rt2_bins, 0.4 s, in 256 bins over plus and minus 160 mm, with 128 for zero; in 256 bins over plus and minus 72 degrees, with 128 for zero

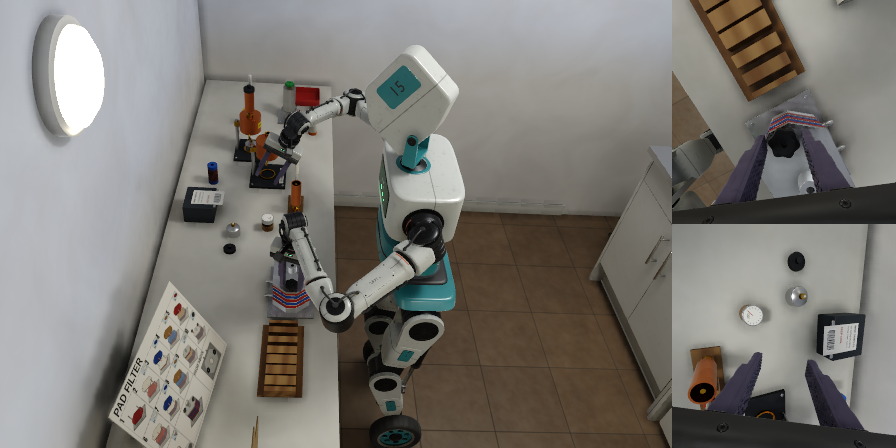R 508 -302 203, 40 -5 -92, 90 -17 40, 60. L 411 139 131, 1 0 -100, 94 -35 1, 48. Base. Camera 416 1392 1553, -7 -73 -68, -100 3 7

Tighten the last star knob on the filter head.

0 128 128 128 128 128 128 136 128 128 128 128 128 129 240 128 128 128
